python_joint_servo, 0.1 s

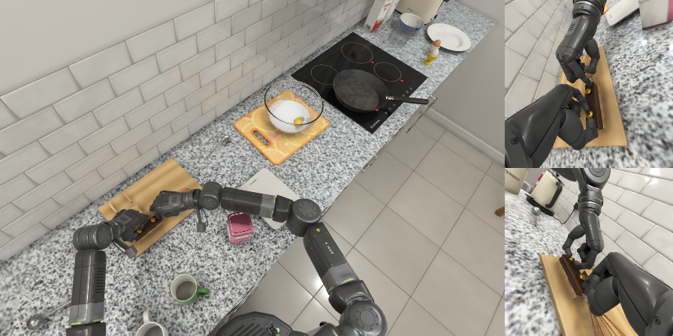R joints 80 20 -78 68 97 -30 -23, 642 51 58, 25 39 -89, 48 75 46, 0, tips 21 44 80, 18 44 123, 6 43 74, -10 40 66, -22 39 60. L joints 84 27 -69 58 94 -69 -36, 634 131 46, 0 1 -100, -47 88 1, 6, tips 18 -32 106, 18 -62 109, 7 -45 63, -10 -42 56, -22 -42 51. Torso joints 273. Base. Camera 195 91 1046, 37 -37 -85, -58 -81 10
right.servo_j([1.403, 0.346, -1.360, 1.179, 1.697, -0.522, -0.410])
right.gripper.move(0.000)
right.move_thumb(0.021, 0.044, 0.080)
right.move_index(0.018, 0.044, 0.123)
right.move_middle(0.006, 0.043, 0.074)
right.move_ring(-0.010, 0.040, 0.066)
right.move_little(-0.022, 0.039, 0.060)
left.servo_j([1.463, 0.463, -1.206, 1.006, 1.644, -1.199, -0.627])
left.gripper.move(0.006)
left.move_thumb(0.018, -0.032, 0.106)
left.move_index(0.018, -0.062, 0.109)
left.move_middle(0.007, -0.045, 0.063)
left.move_ring(-0.010, -0.042, 0.056)
left.move_little(-0.022, -0.042, 0.051)
torso.move(0.273)
base.move(0.000, 0.000, 0.000)

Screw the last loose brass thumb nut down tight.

right.servo_j([1.387, 0.340, -1.370, 1.161, 1.695, -0.527, -0.426])
right.move_thumb(0.022, 0.044, 0.080)
right.move_index(0.020, 0.035, 0.118)
right.move_ring(-0.010, 0.040, 0.067)
left.servo_j([1.488, 0.553, -1.321, 1.254, 1.386, -1.059, 0.028])
left.gripper.move(0.012)
left.move_thumb(0.017, -0.028, 0.106)
left.move_index(0.017, -0.066, 0.109)
left.move_little(-0.021, -0.041, 0.051)
